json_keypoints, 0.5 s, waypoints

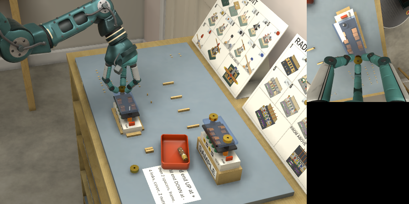R 546 -91 940, 0 0 -100, -24 97 0, 21, tips 0 -18 151, 17 10 152, -17 10 152. Base. Camera -174 -954 1737, 56 57 -61, 72 -69 2
{"arm": {"points": [545.7, -90.8, 1059.5, 550.8, -110.9, 939.5, 540.8, -70.8, 939.5], "thumb": [0.0, -18.3, 151.3], "index": [16.7, 9.6, 152.1], "middle": [-16.8, 9.7, 151.6]}, "base": [0.0, 0.0, 0.000]}

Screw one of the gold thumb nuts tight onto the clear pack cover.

{"arm": {"points": [544.3, -90.4, 1059.5, 565.1, -102.7, 939.4, 522.9, -78.2, 939.6], "thumb": [0.0, -23.2, 152.1], "index": [20.0, 11.4, 152.2], "middle": [-19.8, 11.7, 151.6]}}
